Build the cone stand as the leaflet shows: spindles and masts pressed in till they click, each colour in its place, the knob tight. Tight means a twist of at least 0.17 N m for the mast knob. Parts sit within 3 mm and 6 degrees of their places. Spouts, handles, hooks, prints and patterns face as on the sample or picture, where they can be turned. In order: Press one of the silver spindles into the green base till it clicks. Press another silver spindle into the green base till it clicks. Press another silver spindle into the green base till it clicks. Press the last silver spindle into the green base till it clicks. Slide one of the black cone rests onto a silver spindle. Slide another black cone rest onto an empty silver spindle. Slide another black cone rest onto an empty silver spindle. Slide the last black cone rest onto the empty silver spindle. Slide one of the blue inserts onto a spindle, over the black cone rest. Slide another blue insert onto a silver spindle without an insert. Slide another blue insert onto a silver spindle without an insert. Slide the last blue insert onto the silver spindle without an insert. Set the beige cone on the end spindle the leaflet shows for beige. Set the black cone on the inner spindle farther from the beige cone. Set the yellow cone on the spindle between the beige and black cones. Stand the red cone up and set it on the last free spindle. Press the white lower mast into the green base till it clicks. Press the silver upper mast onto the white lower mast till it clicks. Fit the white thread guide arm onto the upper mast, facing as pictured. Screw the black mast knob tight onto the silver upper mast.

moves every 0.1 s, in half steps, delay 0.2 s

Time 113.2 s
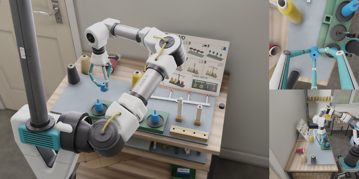C542 R456745527500600501443501418029t500480699i519511699m482511699e531661474

R557460387
R548474404
R534496426
R520510455
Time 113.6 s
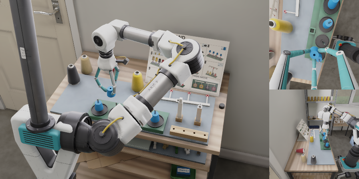C542 R466738509500600501443501418029t500480699i519511699m482511699e542658459

hold
hold
hold
hold
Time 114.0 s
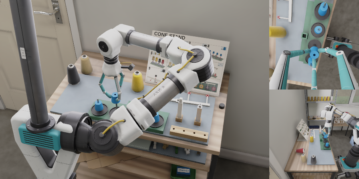C542 R470738502500600501443500418029t500480699i519511699m482511699e546660456

Ri486494495m513493495
R499500499
R499510499
R499522501
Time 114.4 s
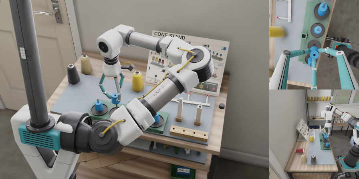C542 R470739502500600500443500418029t500480699i518511699m482511699e546660456

R499538501
R497550500
R497564497
R497572497
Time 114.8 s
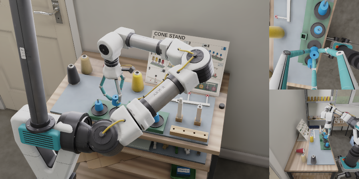C542 R470744502500600500443500418029t500480699i518511699m482511699e546662457

R499566499
R496550499e503522508
R496528499t500509498i487493496e503512503
R497512497e501502499
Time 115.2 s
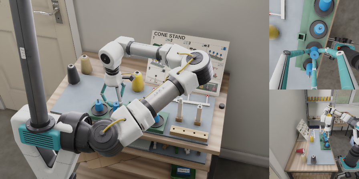C542 R470755502500600500443500418029t500480699i518511699m482511699e546667459

Re503504497
hold
hold
hold
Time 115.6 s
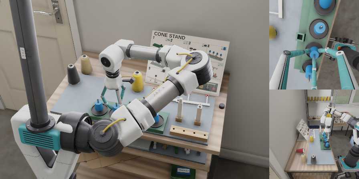C542 R470756502500600500443500418029t500480699i518511699m482511699e546667459

R497500500t500504499i494496498m507497498
Rt500500499i500500501m500500501
R497498500t500499500i501501500m499500500
R499492499t500498500i501501500m499501500
R499478499t500498500i501501499m498501499
R497458500t500497500i502501500m498501500
R494426503t500493500i506503500m494503500
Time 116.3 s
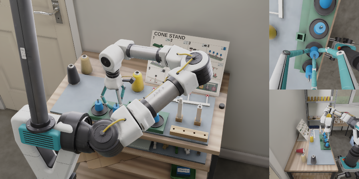C542 R470756502500600500443500418034t500477699i520512699m480512699e546667459

R489404511t500493501
R472402542e470456516
R452418574
R435448602t500499500
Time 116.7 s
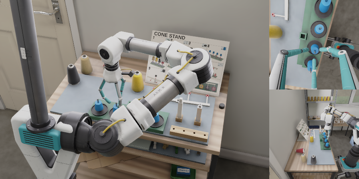C542 R469743504500600501443500418047t500470700i526515699m474515699e545662458

R425474617
R424492624m499500500
R424500624
R422502626
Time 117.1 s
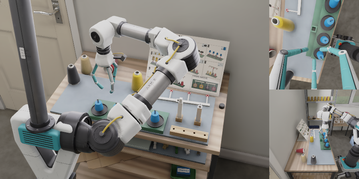C542 R459737521500600500443500418048t500469700i526515699m474515699e532658472

R422502626
R422502626e390514576
R422504623
R426504619
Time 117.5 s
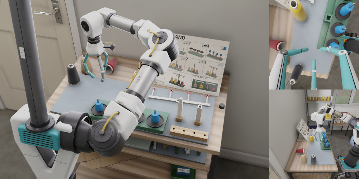C542 R446737542500600499443499418049t500469700i526515699m473515699e515660486

R431506609
R445510589
R459510564
R475508537
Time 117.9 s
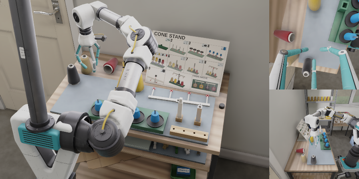C542 R435739560500600499443499418049t500469700i526515699m473515699e497664495

R489502517
hold
hold
R499498499500500500500
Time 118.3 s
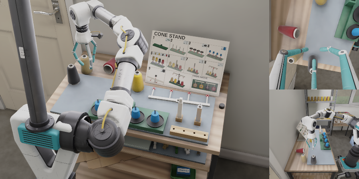C542 R433740565500600500443500418049t500469700i526515699m473515699e492666497

hold
hold
hold
B504502500
B514508500
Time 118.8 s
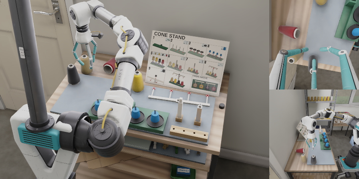C542 R433740565500600500443500418049t500469700i526515699m473515699e492666497

B528516500
B537522500
B537522500
B527516500
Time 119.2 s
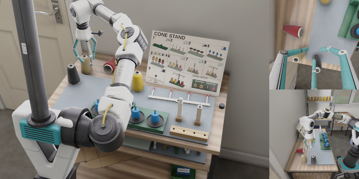C542 R431740576499600500443500418049t500469700i526515699m473515699e488666508

B513507500
hold
R508494492
hold
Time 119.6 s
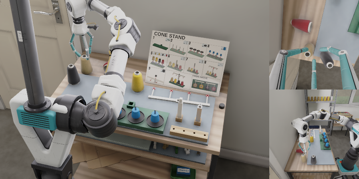C542 R427740584500600500443500418049t500469700i526515699m473515699e487666516

hold
hold
hold
R489498508t500494500i506503500m495503500 B500500500
